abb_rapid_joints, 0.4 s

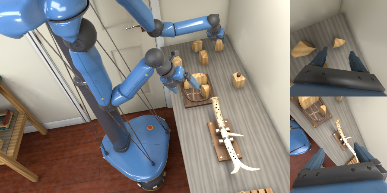R joints -11 -7 145 1 -110 108, 415 -150 332, 47 10 -88, 88 -15 46, 94. L joints 16 19 71 -20 -74 -123, 577 431 113, 18 39 -90, 93 -36 4, 69. Torso joints 815. Base. Camera 480 -820 1130, -23 60 -77, 97 15 -17
T_ROB_R: MoveAbsJ [-10.7,-6.8,145.3,0.6,-109.6,108.4], vmax, fine, tool0;
T_ROB_R: g_MoveTo 94.0;
T_ROB_L: MoveAbsJ [15.7,19.2,71.4,-19.8,-74.0,-123.5], vmax, fine, tool0;
T_ROB_L: g_MoveTo 69.0;
Set_torso [815.2];
Set_base [0.0,0.0,0.0];

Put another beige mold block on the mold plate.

T_ROB_R: MoveAbsJ [-10.8,-6.7,145.2,0.5,-109.7,108.4], vmax, fine, tool0;
T_ROB_L: MoveAbsJ [15.8,20.3,68.3,-20.6,-72.6,-122.4], vmax, fine, tool0;
Set_base [0.0,-0.2,0.0];
